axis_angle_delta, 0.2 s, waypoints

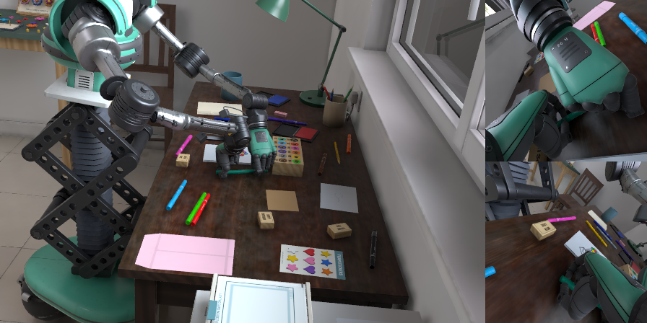R 408 -149 -5, -1 0 -100, -27 96 0, 0, tips 20 35 105, 19 56 107, 6 45 63, -11 43 56, -22 42 51. L 509 -124 -2, 2 2 -100, -30 95 1, 0, tips 15 -38 105, 18 -57 108, 6 -45 63, -10 -43 56, -22 -42 51. Base. Camera 477 -1621 780, -1 90 -44, 100 5 8

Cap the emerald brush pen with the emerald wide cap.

right position: -0.7 -0.5 0.0; rotation: -0.19 -0.71 -0.68 0.7; gripper: 0.0; thumb: 0.1 2.3 -1.5; index: 0.5 -2.1 -1.6; middle: 0.0 -0.1 0.0; ring: 0.0 0.0 0.0; little: 0.0 0.0 0.0
left position: -0.6 -0.2 -0.3; rotation: -0.09 0.05 -1.00 1.0; gripper: 0.1; thumb: 0.6 -1.9 -1.2; index: 0.6 2.3 -1.8; middle: 0.0 0.0 0.0; ring: 0.0 0.0 -0.1; little: 0.1 0.1 0.1
base: 0.0 0.0 0.0
